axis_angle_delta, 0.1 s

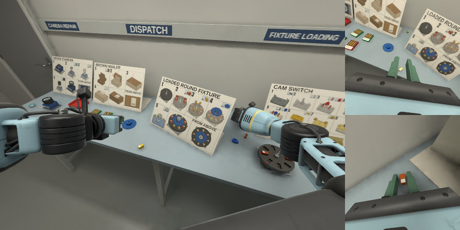R 649 -614 24, 47 -69 -55, -83 -56 0, 24. L 501 106 265, 79 -25 -56, -30 -95 0, 20. Base. Head -12 40. Camera 122 -18 573, 75 -16 -64, -21 -98 0

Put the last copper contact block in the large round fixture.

right position: 0.0 0.0 0.0; gripper: 0.0
left position: 0.0 0.0 0.0
base: 0.0 0.0 0.0
head: 0.1 0.0
